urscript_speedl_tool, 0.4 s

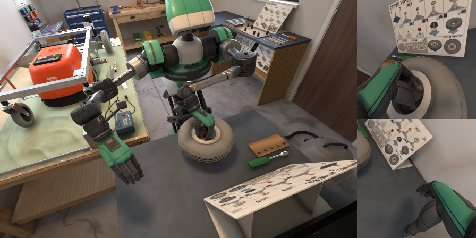R -203 496 305, 0 100 0, 74 0 -68, 95, tips 15 -8 124, 21 102 126, 4 102 125, -12 103 122, -27 100 104. L 70 581 483, -7 98 -21, -90 3 44, 3, tips 16 -33 124, 16 -58 126, 7 -44 68, -10 -41 61, -22 -40 55. Base. Camera 690, -5 69 73, 100 7 0

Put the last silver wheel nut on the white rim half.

speedl(in_tool([0.000, 0.000, 0.000, 0.00, 0.00, 0.00]), a=5) # right
rq_move(2) # right
set_thumb([0.000, 0.000, 0.000]) # right
set_index([0.000, 0.000, 0.000]) # right
set_middle([0.000, 0.000, 0.000]) # right
set_ring([0.000, 0.000, 0.000]) # right
set_little([0.000, 0.000, 0.000]) # right
speedl(in_tool([-0.001, 0.001, 0.006, 0.00, 0.00, 0.00]), a=5) # left
rq_move(255) # left
set_thumb([0.000, 0.000, 0.000]) # left
set_index([0.000, 0.000, 0.000]) # left
set_middle([0.000, 0.000, 0.000]) # left
set_ring([0.000, 0.000, 0.000]) # left
set_little([0.000, 0.000, 0.000]) # left
set_base([0.000, 0.000, 0.000])
